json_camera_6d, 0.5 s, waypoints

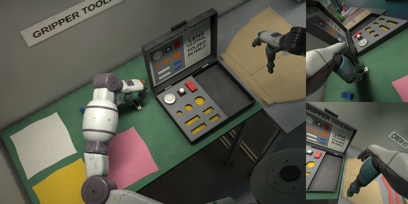R 464 -193 1422, 4 49 87, -27 -83 48, 119, tips 21 -14 152, 30 130 154, 6 130 155. L -82 -13 1642, 4 50 87, -84 49 -24, 38, tips 21 -29 153, 30 -87 154, 6 -87 154. Base. Camera 1490, -4 -49 -87
{"right": {"position": [0.464, -0.193, 1.422], "rotation": [-0.962, 0.256, -0.097, -0.270, -0.833, 0.483], "gripper": 0.119, "thumb": [0.021, -0.014, 0.152], "index": [0.030, 0.130, 0.154], "middle": [0.006, 0.130, 0.155]}, "left": {"position": [-0.082, -0.013, 1.642], "rotation": [0.547, 0.714, -0.436, -0.836, 0.494, -0.240], "gripper": 0.038, "thumb": [0.021, -0.029, 0.153], "index": [0.030, -0.087, 0.154], "middle": [0.006, -0.087, 0.154]}, "base": [0.000, 0.000, 0.000]}

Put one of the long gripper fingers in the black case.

{"right": {"position": [0.464, -0.193, 1.422], "rotation": [-0.962, 0.255, -0.098, -0.270, -0.833, 0.483], "gripper": 0.119, "thumb": [0.021, -0.014, 0.152], "index": [0.030, 0.130, 0.154], "middle": [0.006, 0.130, 0.155]}, "left": {"position": [-0.083, 0.006, 1.681], "rotation": [0.550, 0.715, -0.432, -0.834, 0.494, -0.246], "gripper": 0.038, "thumb": [0.021, -0.029, 0.153], "index": [0.029, -0.087, 0.154], "middle": [0.006, -0.087, 0.154]}, "base": [0.000, 0.000, 0.000]}
